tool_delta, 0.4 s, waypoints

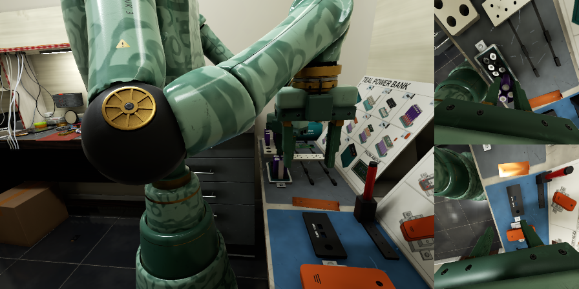R 146 163 357, 0 100 0, 99 0 -14, 57. L 188 266 630, 0 100 1, 60 1 -80, 26. Base. Camera 338, -2 33 94, 100 6 0

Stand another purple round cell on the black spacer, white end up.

R500500500500500500500 L500500495500500500505 B500500500
